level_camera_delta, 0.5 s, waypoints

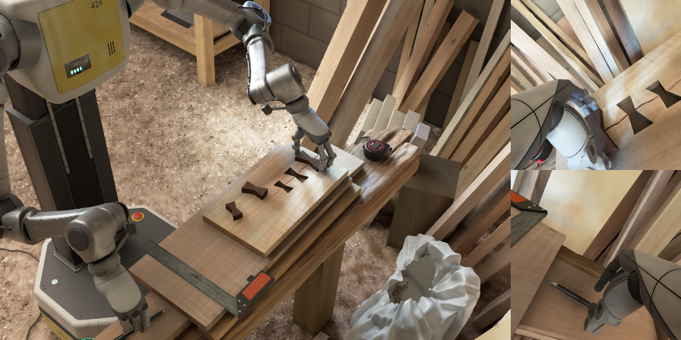R -249 1088 695, 0 100 0, 61 0 -79, 11, tips 17 32 122, 18 70 124, 7 47 80, -11 43 71. L 160 1058 1195, 0 100 -1, -78 0 62, 74, tips 11 -4 134, 26 -95 136, 7 -95 135, -11 -46 60. Base. Camera 1893, 1 68 74, 100 -1 0

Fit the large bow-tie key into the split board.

R500500500500500500499t500501499i500500500m500500500r500500500 L500498500500500500505t500502500i500497500m500496500r500501500 B500500500
